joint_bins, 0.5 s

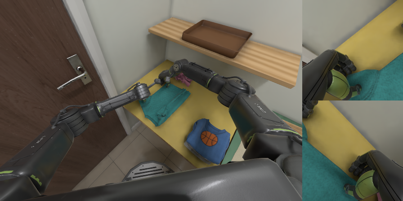R joints 66 27 -76 53 79 -46 -22, 643 -189 17, 0 -12 -99, 74 67 -8, 29, tips 15 25 125, 21 69 125, 4 68 125, -13 69 121, -27 71 109. L joints 57 8 -80 78 21 -83 102, 546 -21 17, 6 -18 -98, -89 -46 4, 34, tips 15 -22 124, 21 -71 125, 4 -71 125, -13 -72 122, -28 -73 109. Torso joints 385. Base. Head -8 54. Camera 96 -12 604, 58 -9 -81, -15 -99 0

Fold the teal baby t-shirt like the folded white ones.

127 131 128 133 127 128 130 35 128 135 128 128 124 128 128 120 128 128 121 128 128 122 128 127 128 128 130 127 126 129 56 128 122 128 128 133 128 128 135 127 128 135 128 128 136 128 128 128 128 128 128 128
